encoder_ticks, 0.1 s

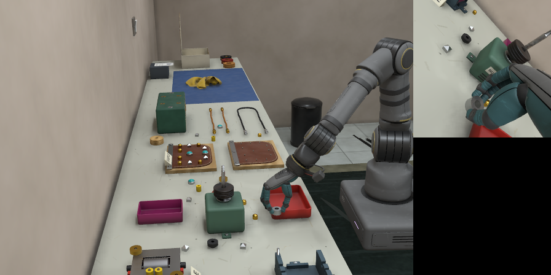R joints -77 1 -43 130 -50 28 79, 410 177 57, 0 0 -100, 100 -6 0, 16, tips 13 23 104, 20 51 105, 6 52 106. Torso joints 457. Base. Camera 544 1305 691, 3 -93 -35, -100 -2 -4
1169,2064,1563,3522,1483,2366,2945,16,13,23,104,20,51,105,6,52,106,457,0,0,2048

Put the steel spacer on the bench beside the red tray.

1108,2157,1489,3548,1457,2266,3024,1,14,39,100,19,44,103,5,43,102,458,0,0,2048
